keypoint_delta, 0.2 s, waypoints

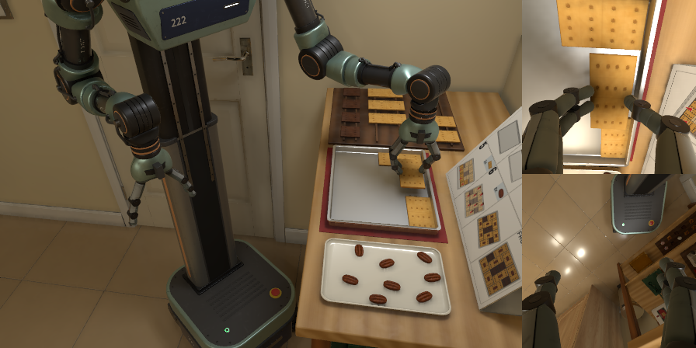R -268 631 700, 0 100 0, 77 0 64, 126, tips 0 -75 146, 12 74 147, -12 74 147. L 346 673 842, 0 100 0, 98 0 -18, 39, tips 0 29 145, 12 -28 147, -12 -28 146. Base. Camera 728, -4 62 78, 100 6 0

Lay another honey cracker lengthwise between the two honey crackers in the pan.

Rt500500500i500500500m500500500 L500507501486500504516500498t500495499i500504499m500504499 B500500500
